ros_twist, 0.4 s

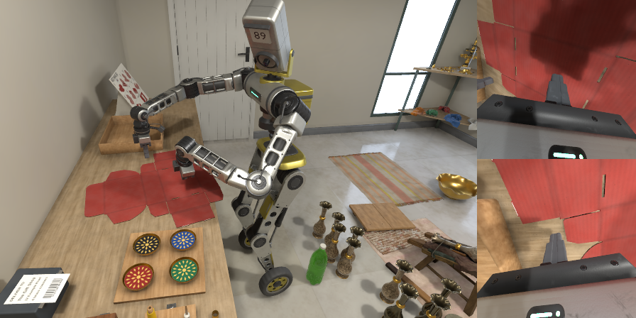R 581 -158 38, 0 0 -100, -7 100 0, 0. L 444 82 51, 2 -43 -90, -6 90 -43, 0. Base. Camera 556 1011 706, -30 -80 -53, -94 33 3

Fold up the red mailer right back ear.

right_twist: {linear: {x: 0.000, y: 0.000, z: 0.000}, angular: {x: 0.00, y: 0.00, z: 0.00}}
right_gripper: {position: 0.000}
left_twist: {linear: {x: 0.028, y: -0.027, z: -0.013}, angular: {x: -0.05, y: 0.00, z: 0.01}}
left_gripper: {position: 0.000}
cmd_vel: {linear: {x: 0.000, y: 0.000}, angular: {z: 0.000}}
